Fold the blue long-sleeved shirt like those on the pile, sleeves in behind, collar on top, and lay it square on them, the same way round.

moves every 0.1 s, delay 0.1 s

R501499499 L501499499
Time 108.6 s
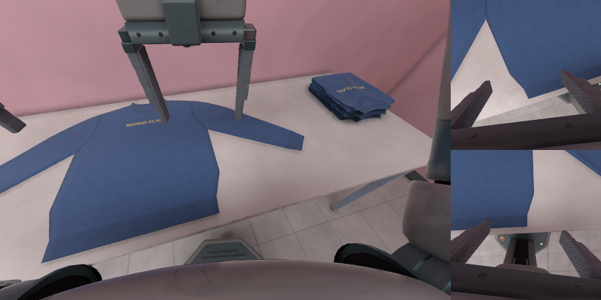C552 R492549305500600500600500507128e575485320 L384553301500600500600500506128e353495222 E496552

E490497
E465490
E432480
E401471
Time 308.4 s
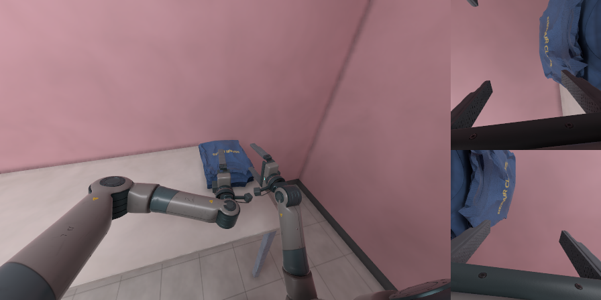C536 R533615399467507594498400507127e560663269 L497615386491507599501600493128e422590315 E486536

R477491545502499501500 L495491548503504500500e494488502
R476493546502498501500 L494493549502504500500e495488502
R475494545502498500500 L494494550502505500500e496489502
R475495545502498500500 L494495550501505500500e500490503
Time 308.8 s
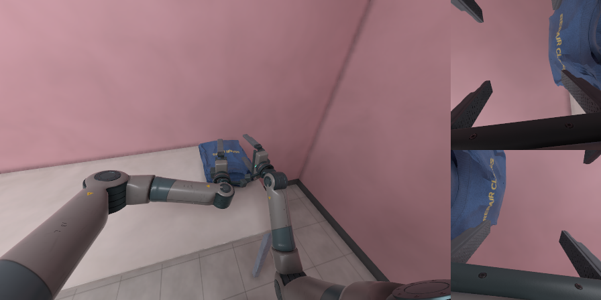C536 R525613415465504593499400504127e556659282 L496613403495504600501600496128e420586316 E486536

R475495545501498500500 L494496550501505500500e502491503
R476496545501497500500 L493496550501504500500e506493503
R476496546 L493496551501504500500e509495503
R477497546501498500500 L493497551501504500500e512496503
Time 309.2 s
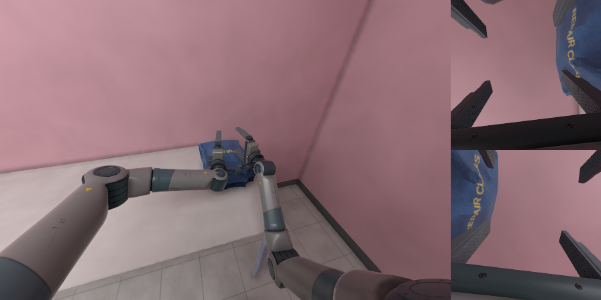C536 R517612431462503592499400503127e553652296 L494612421500503600500600497128e422583317 E486536

R478498546501498501500 L493498551e517498503
R478498546 L492498550500503500500e523499505
R480499546500498500500 L491499550e526501503
R482504545 L491504548500502500500e533506503
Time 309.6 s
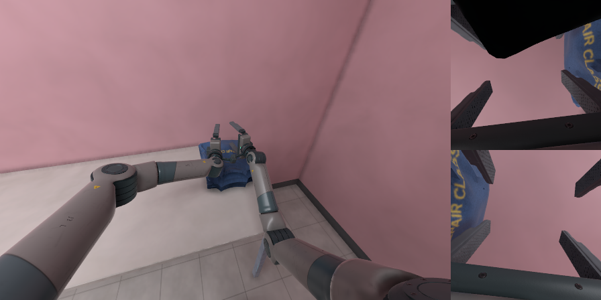C536 R510611447460502592499400502127e551644308 L491611439503502600500600498128e429582318 E486536

R486511542 L491511544e540512501
R491516533 L492516533
R495516523 L494517522
R497512511 L496512510
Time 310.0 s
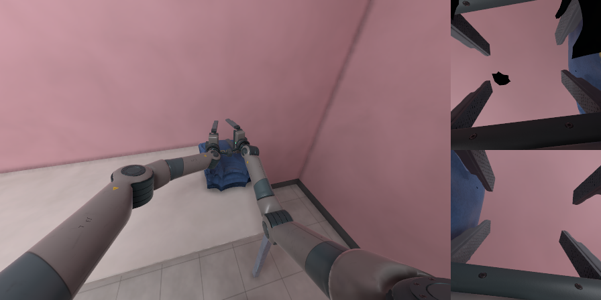C536 R506616460459502591499400502127e552636318 L488616452504502600500600498128e440585318 E486536

hold
R499501499
hold
hold
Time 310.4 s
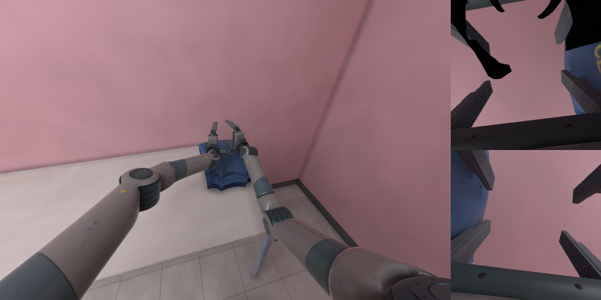C536 R505617462459502591499400502127e552635319 L488617454504502600500600498128e442587318 E486536

hold
hold
hold
L500497497
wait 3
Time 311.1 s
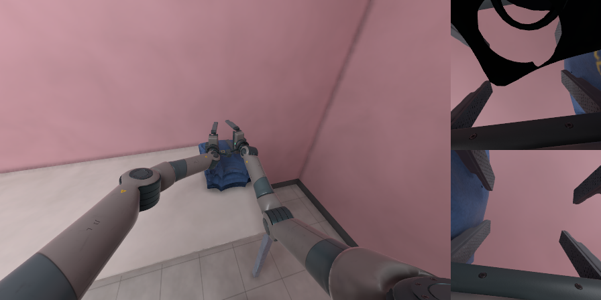C536 R505618462459502591499400502127e552635319 L488617453504502600500600498128e442587318 E486536

R499502499 L499502498
R499507499 L499507498
R499514498 L499514498
R500518498 L499518498
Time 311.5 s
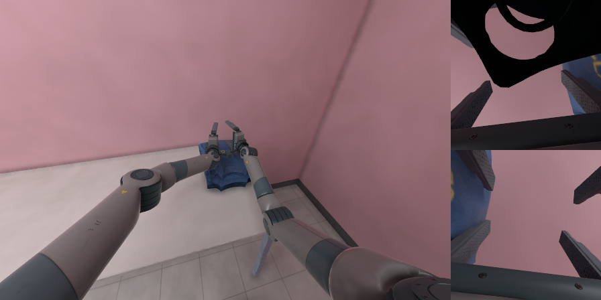C536 R505620462459502591499400502127e552635319 L488620454504502600500600498128e444588318 E486536

R500521498 L499520498
R500520499 L499520497
R499517498 L499516497
R499513498 L499513497
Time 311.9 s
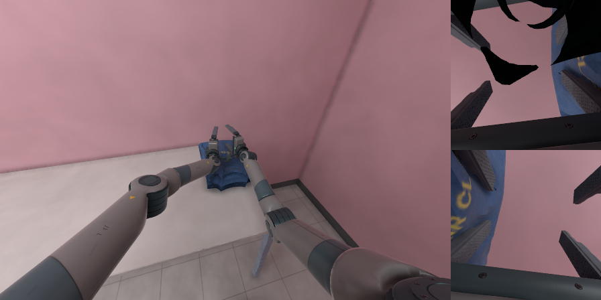C536 R505626462459502591500400502126e555636318 L488627454504502600500600498127e448593316 E486536

R499510498 L499507498
hold
hold
hold
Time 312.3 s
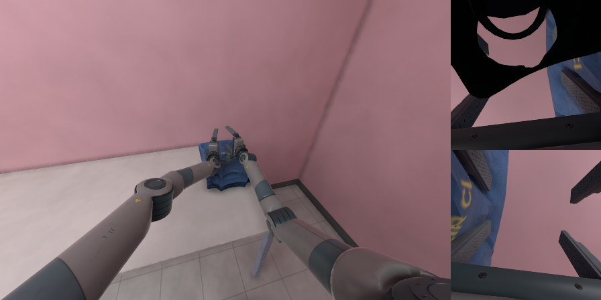C536 R505627463459501591500400501126e555636319 L488628454504502600500600498127e451595316 E486536

hold
R499497498 L499492498
R499485498 L499480498
R499468498e491496503 L499463498e476476508
R500454495 L500451495e473469510
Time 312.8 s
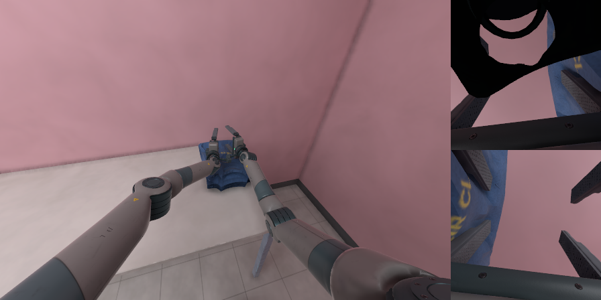C536 R505625462459503591499400503127e553636318 L488625454504502600500600498128e446591317 E486536

R503450482 L503450482e465468508
R507458467 L507459467e461473505
R510472455 L509472454
R513481449 L508482447
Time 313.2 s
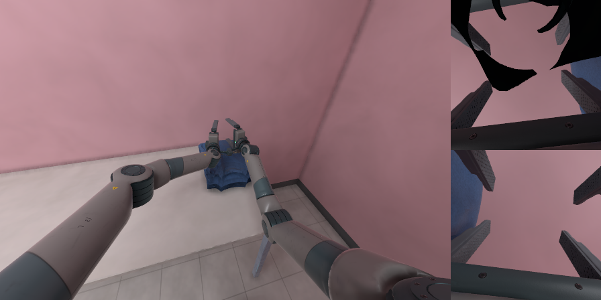C536 R507611455459503591499400502127e550639314 L490610447504502600500600498128e432581319 E486536

R516490447 L506490444
R518495447 L503495443e470498495
R520497448 L501498443500499500500e473500494
R522498448500501500500 L499499443e476501494
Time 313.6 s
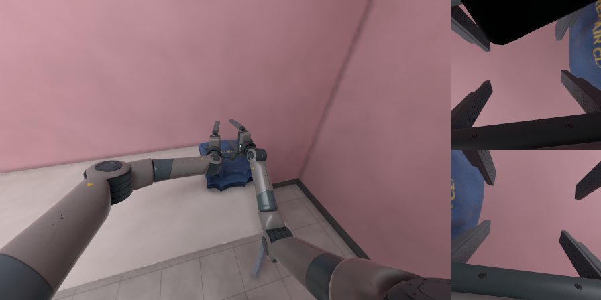C536 R513608438459503591499400503127e551649301 L492607429504503600500600497128e420579317 E486536

R523499448 L499500443500498500500e480504494
R525499449500502500500 L497499443500497500500e483506494
R527499450 L496499443500497500500e485507494
R528499451499502500500 L495500442499497500500e487509494
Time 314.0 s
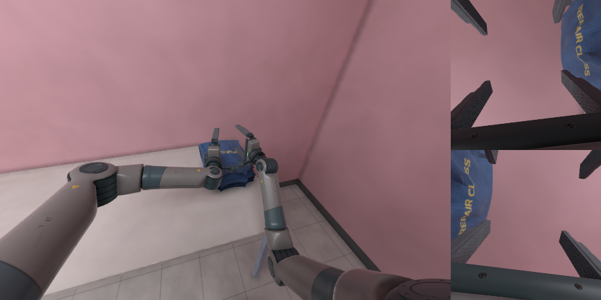C536 R521607421461503592499400503127e555656289 L492607410502503600500600497128e413580315 E486536

R530499452 L493500443499496500500e489507495
R531499453499502499500 L492500443499496500500e491509495
R532499454499502499500 L490500444499496500500e492509495
R533499455499502499500 L488500444499496500500e494510495
